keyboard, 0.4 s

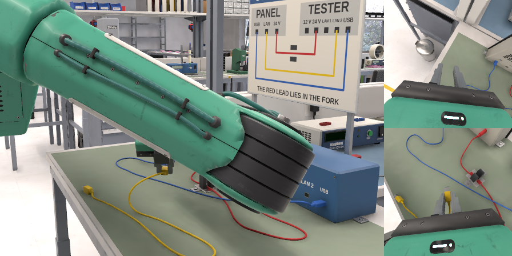R -64 294 943, 0 79 62, 100 0 0, 15. L -248 163 1395, 41 80 45, 73 1 -68, 28. Base. Camera 368, 0 21 98, 100 0 0

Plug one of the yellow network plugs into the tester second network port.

R> d61 r2 s33 e17 x15
